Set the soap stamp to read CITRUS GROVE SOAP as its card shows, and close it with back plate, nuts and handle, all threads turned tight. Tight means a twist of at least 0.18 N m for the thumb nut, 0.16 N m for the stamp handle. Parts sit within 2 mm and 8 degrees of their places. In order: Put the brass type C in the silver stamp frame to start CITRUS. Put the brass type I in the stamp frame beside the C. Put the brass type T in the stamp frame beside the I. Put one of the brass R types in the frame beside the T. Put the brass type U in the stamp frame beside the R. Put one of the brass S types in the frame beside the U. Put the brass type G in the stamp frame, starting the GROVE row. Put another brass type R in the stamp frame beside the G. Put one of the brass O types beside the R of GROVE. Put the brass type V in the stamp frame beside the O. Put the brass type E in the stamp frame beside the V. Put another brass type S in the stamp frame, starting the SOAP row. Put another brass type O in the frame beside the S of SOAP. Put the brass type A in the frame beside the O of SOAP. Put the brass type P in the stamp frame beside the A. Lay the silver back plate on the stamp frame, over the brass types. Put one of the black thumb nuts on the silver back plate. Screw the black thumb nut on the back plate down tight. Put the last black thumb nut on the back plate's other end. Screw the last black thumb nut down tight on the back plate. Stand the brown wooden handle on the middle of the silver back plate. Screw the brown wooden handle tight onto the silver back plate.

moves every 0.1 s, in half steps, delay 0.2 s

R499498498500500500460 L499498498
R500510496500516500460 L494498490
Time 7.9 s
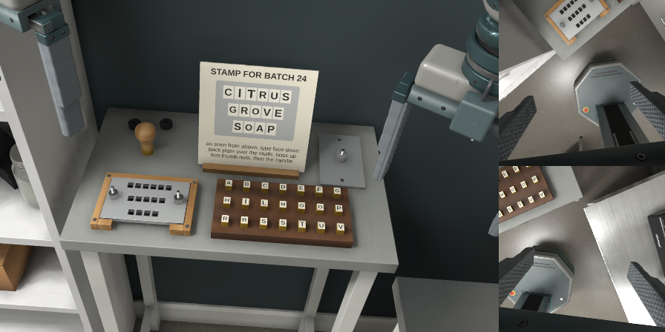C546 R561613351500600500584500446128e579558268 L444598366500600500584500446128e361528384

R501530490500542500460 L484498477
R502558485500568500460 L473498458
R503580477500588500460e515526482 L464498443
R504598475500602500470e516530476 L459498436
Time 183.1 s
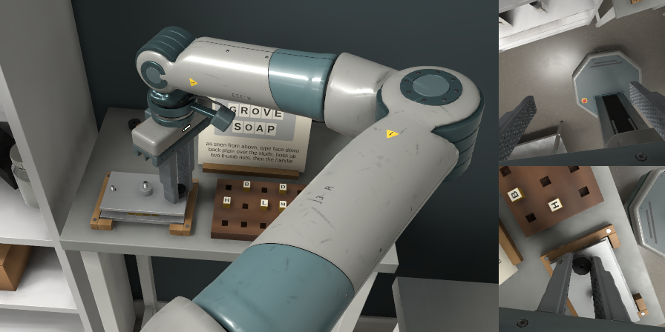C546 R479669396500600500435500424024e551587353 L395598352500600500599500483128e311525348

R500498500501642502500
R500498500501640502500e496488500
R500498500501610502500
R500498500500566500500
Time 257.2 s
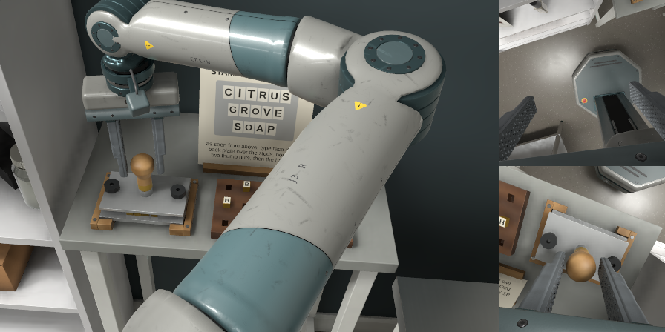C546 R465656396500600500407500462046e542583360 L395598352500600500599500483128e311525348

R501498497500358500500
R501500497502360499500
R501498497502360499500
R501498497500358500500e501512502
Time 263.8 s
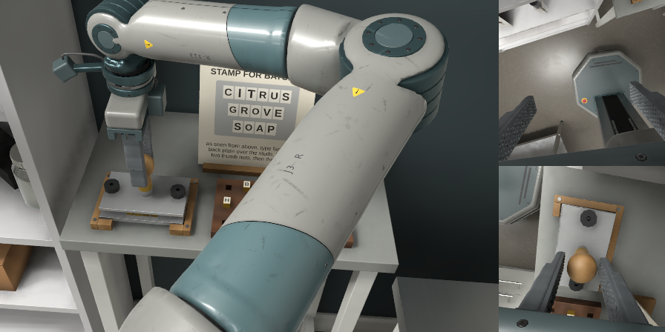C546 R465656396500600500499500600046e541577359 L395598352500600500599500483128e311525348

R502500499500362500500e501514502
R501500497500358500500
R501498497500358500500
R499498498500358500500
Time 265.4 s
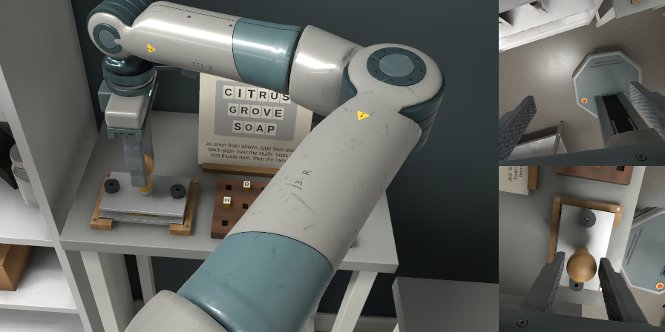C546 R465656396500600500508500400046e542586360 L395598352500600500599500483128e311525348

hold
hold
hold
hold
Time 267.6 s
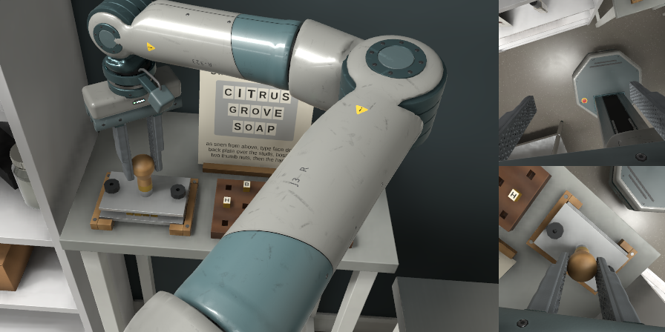C546 R465656396500600500409500459036e542583360 L395598352500600500599500483128e311525348

R501500497500640500500
R501500497500610500500
R501500497500568500500
hold
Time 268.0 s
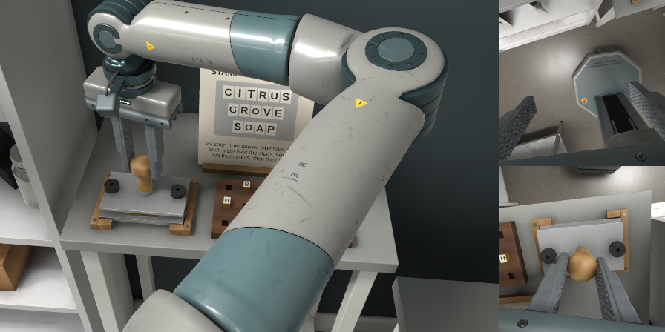C546 R466656396500600500407500538036e542580359 L395598352500600500599500483128e311525348

hold
hold
hold
R499500498500520500500
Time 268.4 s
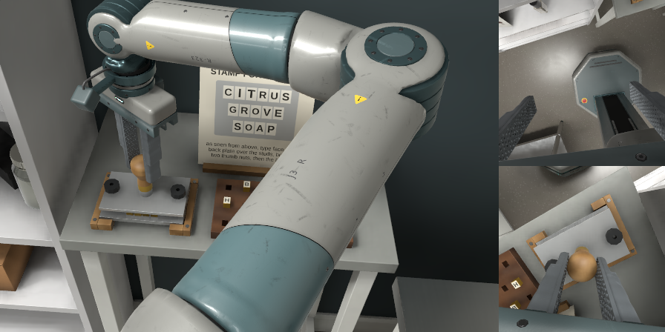C546 R466656396500600500422500563036e541579359 L395598352500600500599500483128e311525348

R501500497500536500500
R501500497500534500500
R502500499500522500500
hold
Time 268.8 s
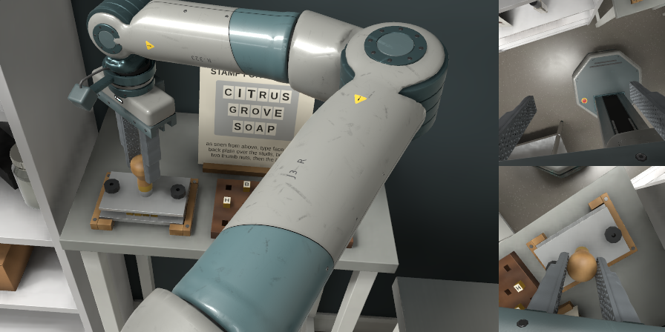C546 R466657396500600500430500571037e541579359 L395598352500600500599500483128e311525348

R502498499
hold
hold
R500498500500502500510
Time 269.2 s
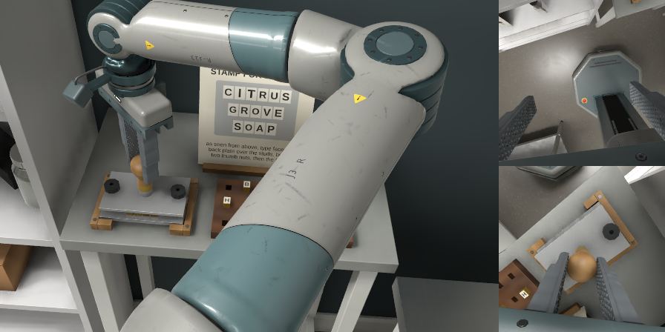C546 R466657396500600500434500575036e541579359 L395598352500600500599500483128e311525348

hold
hold
hold
R500490496
R500476496
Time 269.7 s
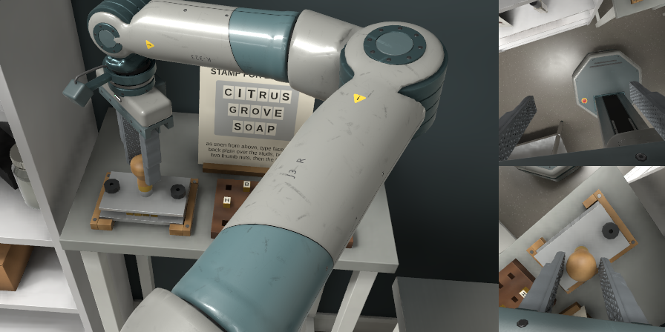C546 R466657397500600500434500575046e541579359 L395598352500600500599500483128e311525348

R501460497
R501448497
R510446497501504502500
R523448496500508500500
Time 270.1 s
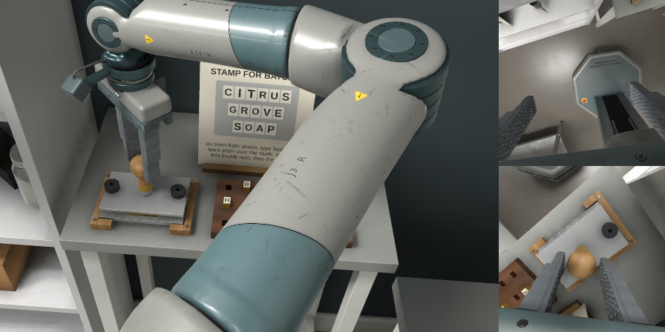C546 R466653396500600500434500576046e541576359 L395598352500600500599500483128e311525348

R546466496500514500500
R570492493500518500500
R573520494500520500500
R555542495500518500500
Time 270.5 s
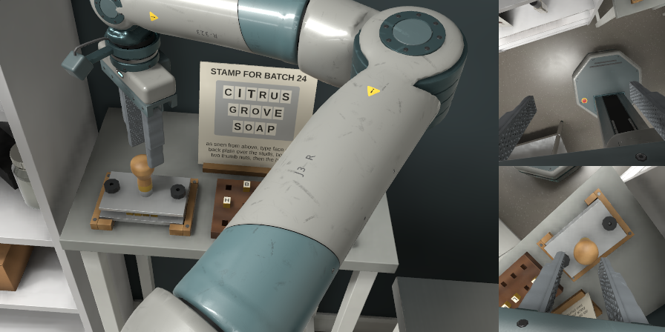C546 R469645396500600500437500578046e544573356 L395598352500600500599500483128e311525348

R530558496500514500500e518526492
R511566498e507532503
R501570497
R499568498
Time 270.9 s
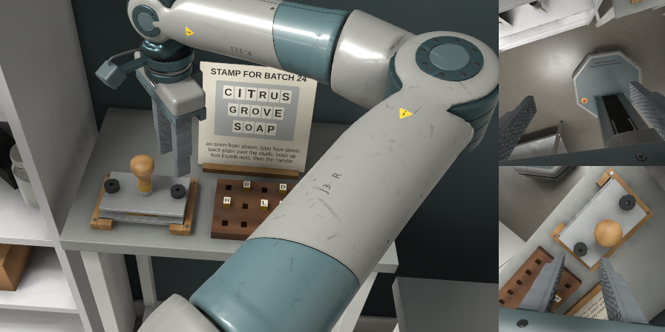C546 R479651396500600500446500584046e551577352 L395598352500600500599500483128e311525348

R501562497
R501550497
R499538498
R499528498
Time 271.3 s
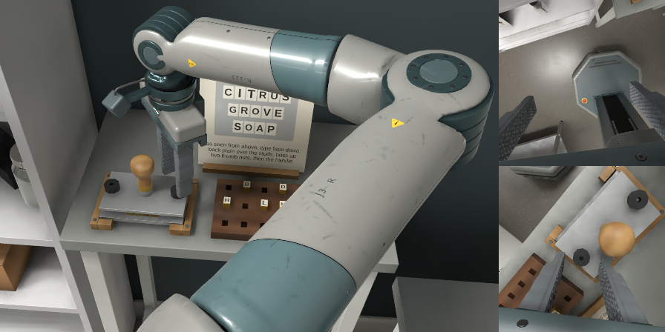C546 R479663396500600500447500585046e552583353 L395598352500600500599500483128e311525348

R499520498
hold
hold
hold
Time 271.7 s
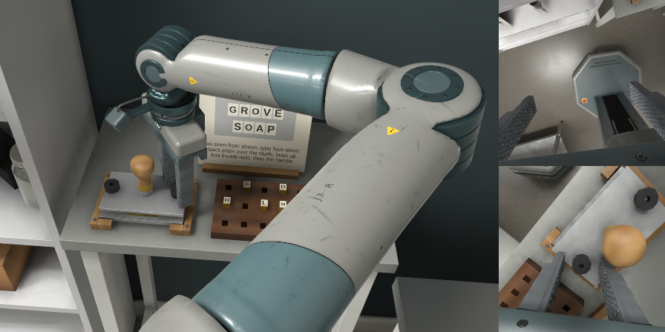C546 R479669396500600500447500585046e551587353 L395598352500600500599500483128e311525348

hold
R501498497500502500460
R501498497500502500460
R501498497500500500471
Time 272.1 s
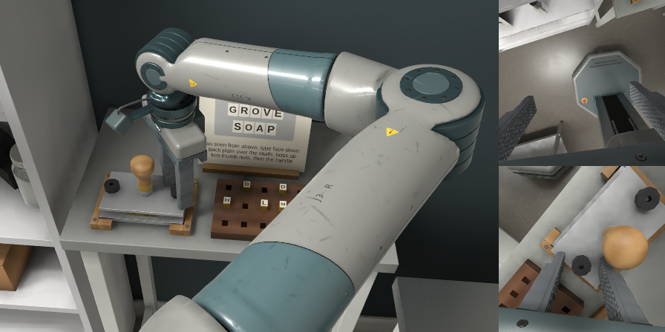C546 R479669396500600500447500585044e551587353 L395598352500600500599500483128e311525348

hold
R499498498500506500500
R501498497500518500500
R501498497500528500500
R501498497500536500500
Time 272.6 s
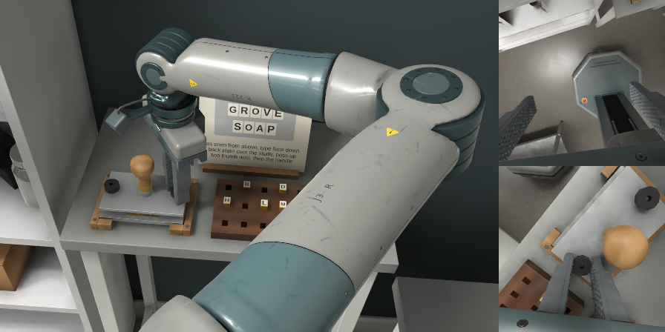C546 R479669396500600500448500586023e552587353 L395598352500600500599500483128e311525348

R501498497500532500500
R501498497500522500500
hold
hold
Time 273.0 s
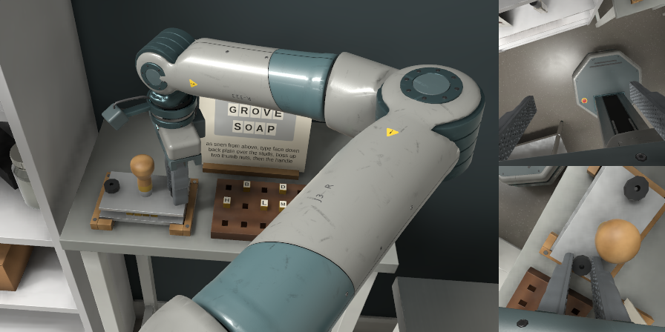C546 R479669396500600500464500593024e552587353 L395598352500600500599500483128e311525348

hold
R501498497500502500522
hold
hold
hold
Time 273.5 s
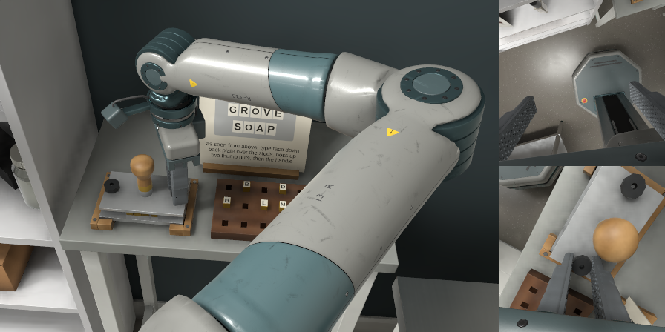C546 R479669396500600500466500594035e552587353 L395598352500600500599500483128e311525348

R499496498
R499480498
R499462498e496472498
R499442498e498466497
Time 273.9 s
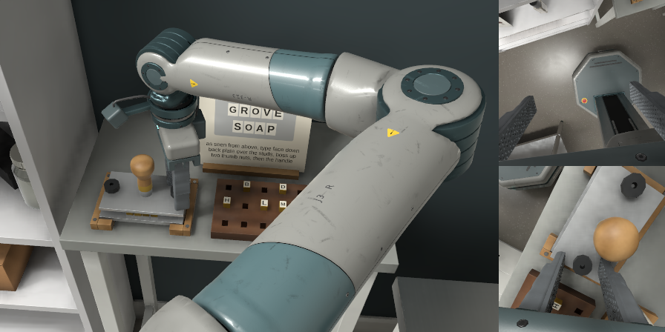C546 R479669395500600500466500594046e552587353 L395598352500600500599500483128e311525348

R499432498e497460495
R501428497
R501426497
R501414497
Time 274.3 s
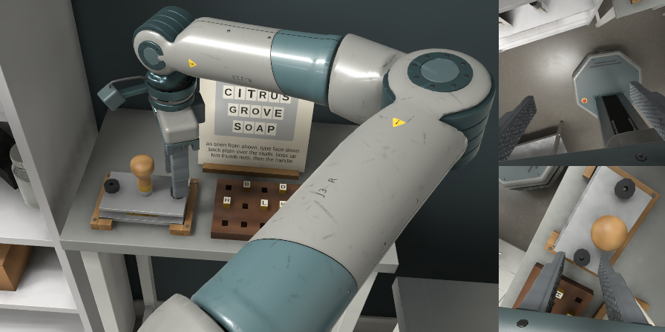C546 R479658395500600500466500594046e552580352 L395598352500600500599500483128e311525348

R499400491
R500390472
R499394447
R498418415
